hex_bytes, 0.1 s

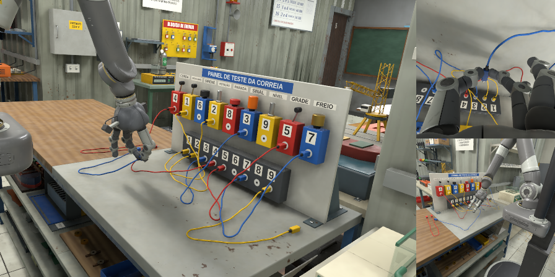R -184 349 1008, 21 95 23, -79 3 61, 7, tips 0 -15 174, 30 94 176, 0 15 176, -30 98 176. Base. Camera 467, 2 27 96, 100 -9 0

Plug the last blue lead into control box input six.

7E46EB82C7FE7E3829FFF800800800800800800800800800800800800800800800
